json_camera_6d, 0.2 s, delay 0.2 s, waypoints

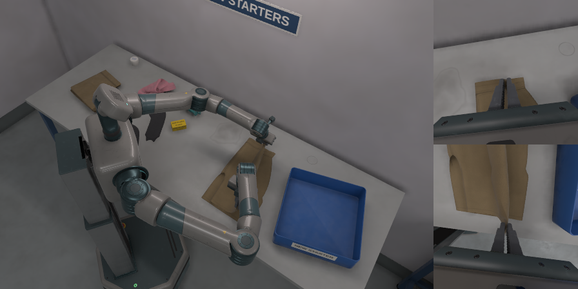R 102 286 1616, -8 68 73, 81 47 -35, 7. L 273 -12 1916, 24 27 93, 81 47 -35, 8. Base. Camera 1565, 2 -63 -78
{"right": {"position": [0.102, 0.286, 1.616], "rotation": [0.579, -0.566, 0.587, 0.811, 0.469, -0.349], "gripper": 0.007}, "left": {"position": [0.273, -0.012, 1.916], "rotation": [0.529, -0.842, 0.106, 0.813, 0.468, -0.346], "gripper": 0.008}, "base": [0.000, 0.000, 0.000]}

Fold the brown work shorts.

{"right": {"position": [0.121, 0.339, 1.650], "rotation": [0.585, -0.566, 0.581, 0.808, 0.469, -0.357], "gripper": 0.007}, "left": {"position": [0.282, 0.018, 1.937], "rotation": [0.533, -0.839, 0.109, 0.809, 0.468, -0.356], "gripper": 0.005}, "base": [0.000, -0.001, 0.000]}
